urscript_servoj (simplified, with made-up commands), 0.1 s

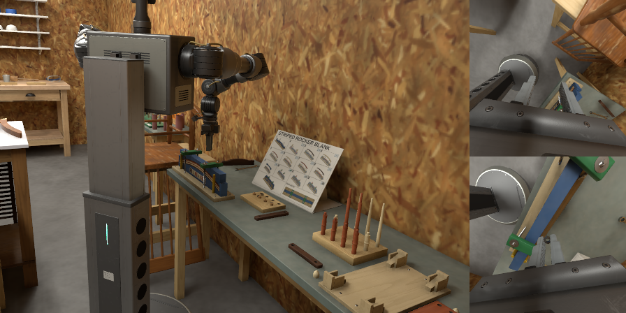R joints 89 11 -117 105 -64 -8 -95, 443 -96 186, 0 0 -100, 99 13 0, 12. L joints 106 46 -117 121 -71 2 53, 448 316 307, 0 0 -100, 95 -32 0, 48. Torso joints 896. Base. Camera -1223 -903 667, 89 36 -27, 39 -92 5
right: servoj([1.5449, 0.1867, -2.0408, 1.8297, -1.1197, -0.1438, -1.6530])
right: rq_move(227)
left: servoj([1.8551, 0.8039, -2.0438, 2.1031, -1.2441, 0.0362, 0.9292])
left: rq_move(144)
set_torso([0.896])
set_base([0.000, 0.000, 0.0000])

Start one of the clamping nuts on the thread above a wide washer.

right: servoj([1.5573, 0.0234, -2.0423, 1.6418, -1.1046, -0.0480, -1.8944])
right: rq_move(254)
left: servoj([1.8624, 0.8048, -2.0411, 2.1070, -1.2487, 0.0438, 0.9325])
set_torso([0.892])
